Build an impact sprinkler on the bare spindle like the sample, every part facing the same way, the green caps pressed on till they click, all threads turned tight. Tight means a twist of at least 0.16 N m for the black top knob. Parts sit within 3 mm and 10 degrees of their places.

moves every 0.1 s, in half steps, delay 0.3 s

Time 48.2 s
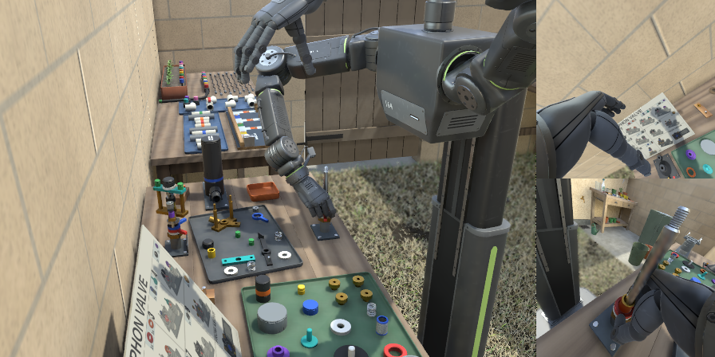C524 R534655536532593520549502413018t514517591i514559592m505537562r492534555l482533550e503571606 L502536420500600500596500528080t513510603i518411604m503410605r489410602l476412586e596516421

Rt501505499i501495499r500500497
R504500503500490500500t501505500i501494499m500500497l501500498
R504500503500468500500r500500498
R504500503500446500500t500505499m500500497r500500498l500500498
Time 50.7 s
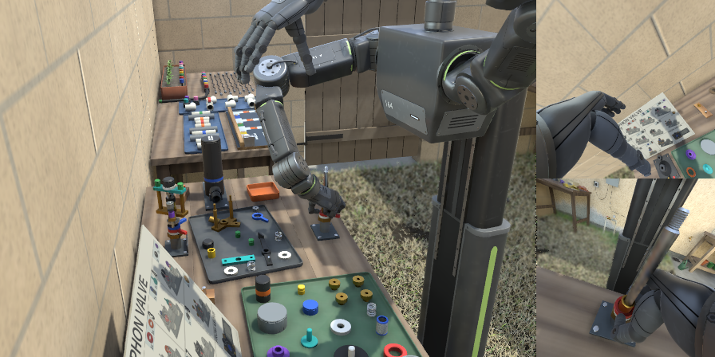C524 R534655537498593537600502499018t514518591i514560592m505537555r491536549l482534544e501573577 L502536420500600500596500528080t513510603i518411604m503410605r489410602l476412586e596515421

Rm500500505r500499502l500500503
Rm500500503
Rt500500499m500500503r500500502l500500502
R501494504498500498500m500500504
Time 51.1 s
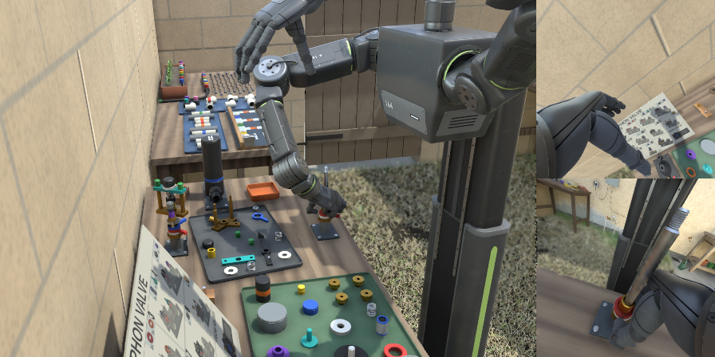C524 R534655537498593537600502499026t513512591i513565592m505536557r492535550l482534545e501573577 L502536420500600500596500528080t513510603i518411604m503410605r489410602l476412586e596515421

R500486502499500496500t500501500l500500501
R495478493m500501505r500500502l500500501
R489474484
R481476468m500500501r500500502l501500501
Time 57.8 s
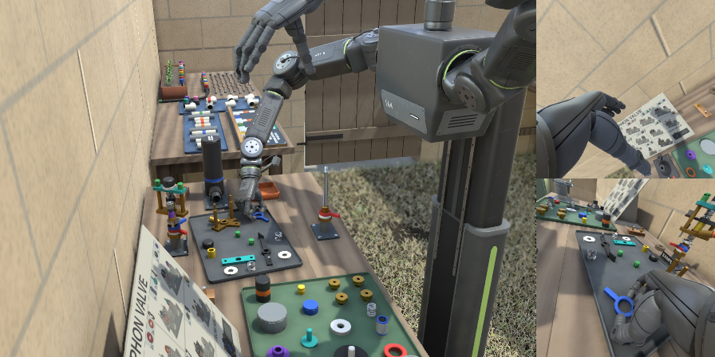C524 R489668557532593480448500414017t514518591i514558591m505537558r492534552l483533547e517578631 L502536420500600500596500528080t513510603i518411604m503410605r489410602l476412586e596515421

R527400486500438500500i501494498l500501499
R531388483500428500500t500503499m500501499r500501499
R536382482500424500500t500504498i501493497m500501498r500501498l500501499e479456482
R536378482500420500500t500505498i501492497l500501498e474454473
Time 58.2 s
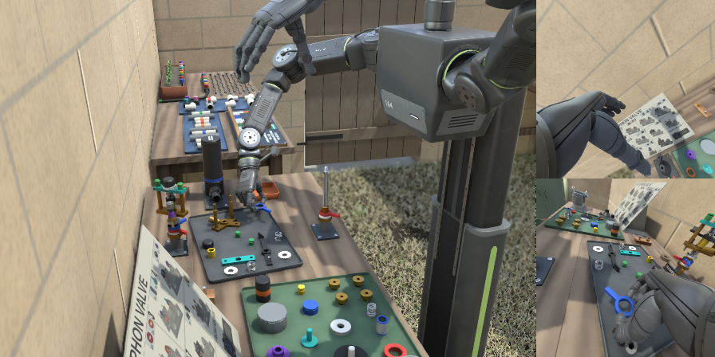C524 R491657556535593487465500406016t514519591i514559592m505537555r492534550l482533545e517572632 L502536420500600500596500528080t513510603i518411604m503410605r489410602l476412586e596515421

R540378480500420498500t500506498e471452467
R544380479500420498500i502491497m500500499r499501499e470456460
R557390473500420498500e466456450
R573402466500418498500
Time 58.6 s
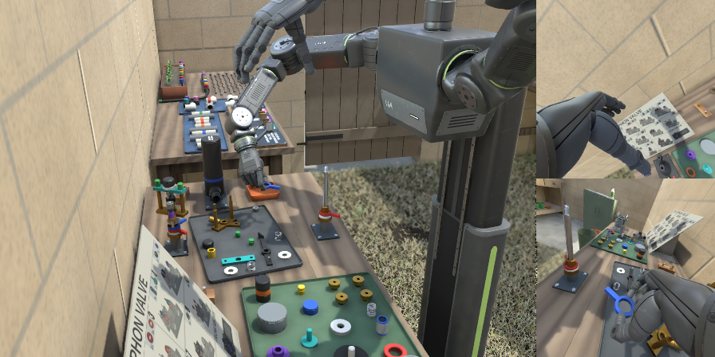C524 R496638554537593502506500400017t514519591i514558591m505538554r492535548l482535544e513564629 L502536420500600500596500528080t513510603i518411604m503410605r489410602l476412586e596515421

R592430459500418498500i501491497
R605456453500420498500
R612480452500422498500
R610490452500426500500e464486401
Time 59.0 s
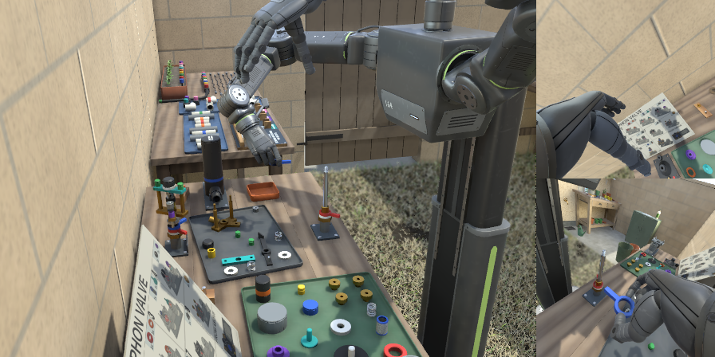C524 R504623550533593516543500410017t514519591i515558592m505538553r491536548l482535543e510559624 L502536420500600500596500528080t513510603i518411604m503410605r489410602l476412586e596515421

R601498456500434500500e469476399
R589500465500444500500e476478405
R572506472500456498500e483490422
R554510481498468498500e490502441
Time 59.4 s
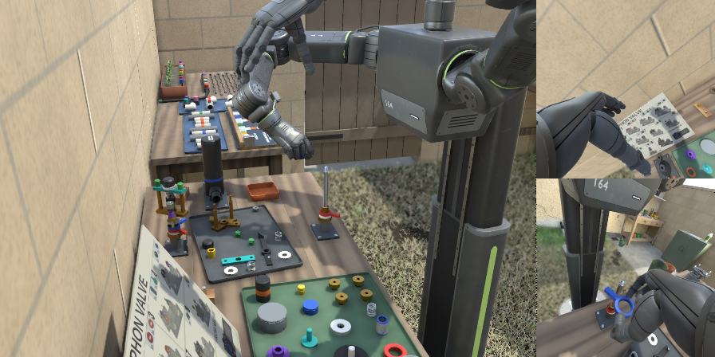C524 R520618543523593529578500437017t514519591i514558592m505538553r491536548l482535543e504557612 L502536420500600500596500528080t513510603i518411604m503410605r489410602l476412586e596515421

R532510489498480498500t500504498i501494497r500500499
R517504497t499502499i500496499
Rm500500501r500500501l500500501
R504500503500500500500m500499502
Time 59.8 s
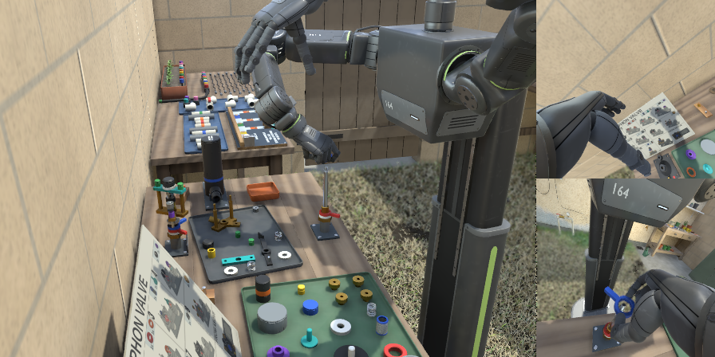C524 R532618537514593535592501461017t514519591i514558592m505538553r491536548l482535543e501554598 L502536420500600500596500528080t513510603i518411604m503410605r489410602l476412586e596516421

Ri501495498
R502500502
R502500502502498502500
R502500502502492502500e499490482
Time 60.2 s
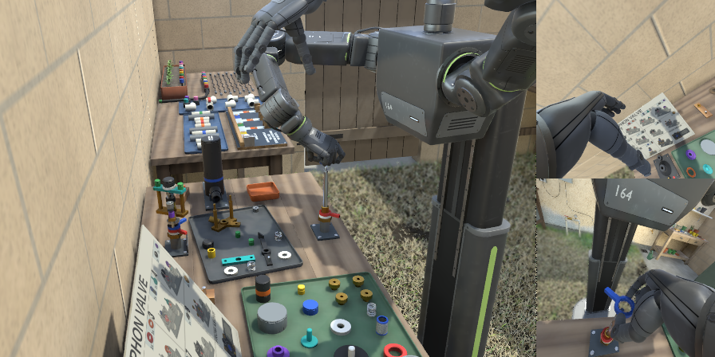C524 R534619536513593535594500465017t514519591i514559592m505538554r491536548l482535544e500554596 L502536420500600500596500528080t513510603i518411604m503410605r489410602l476412586e596516422

R502504502503490505500
R502506502e500480478
R502508502502494502500e499488480
R502508502e500490490
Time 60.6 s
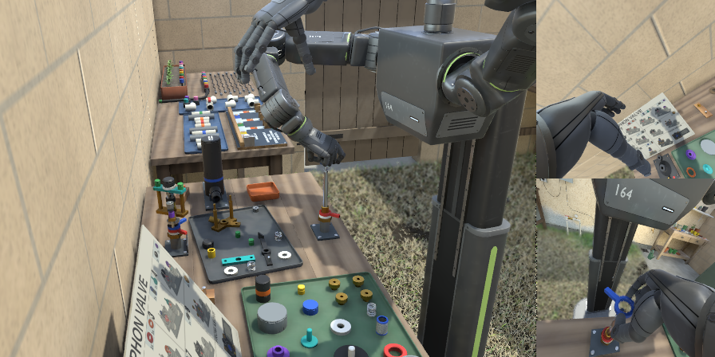C524 R534619536512592536595501467016t514519591i514558592m505537555r491536548l482535544e500553594 L502536420500600500596500528080t513510603i518411604m503410605r489410602l476412586e596516422

R502508502
R501510504
R501512504
R502516502
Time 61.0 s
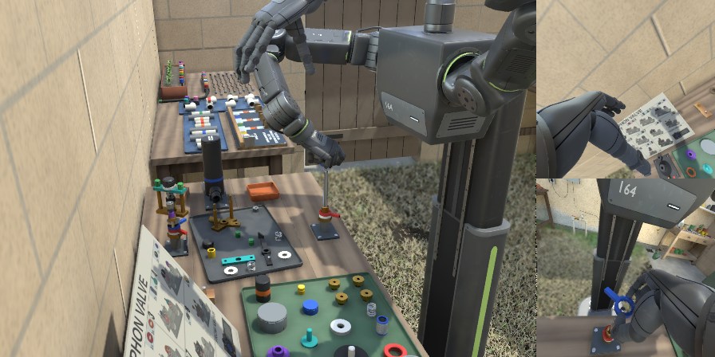C524 R534620536509592538596502470016t514519591i514558592m505537555r491536548l482535544e500551592 L502536420500600500596500528080t513510603i518411604m503410605r489410602l476412586e596516422

R502518502
R502522502
R502526502
R502530502
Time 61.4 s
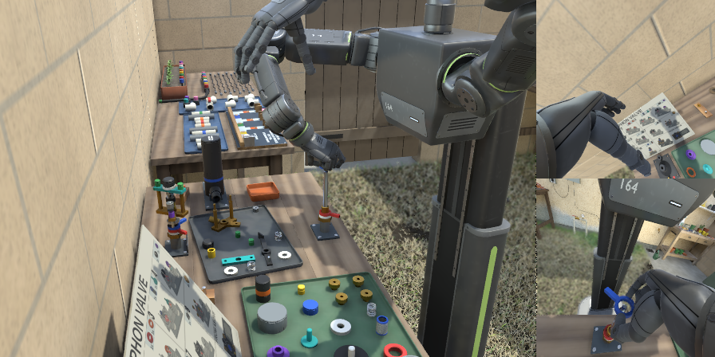C524 R534622537509592538596502471016t514519591i514558592m505537555r491536548l482535544e500552591 L502536420500600500596500528080t513510603i518411604m503410605r489410602l476412586e596516422

R502536502
R502542502
R502552502e498526486
R502560502
